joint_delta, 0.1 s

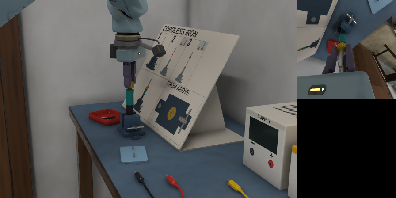R joints -32 54 28 69 -46 74 -102, 504 458 143, -1 0 -100, -60 -80 1, 23. Torso joints 513. Camera 258 -509 359, 29 92 -26, 95 -30 0

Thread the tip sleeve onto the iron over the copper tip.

R468495446492546493745478
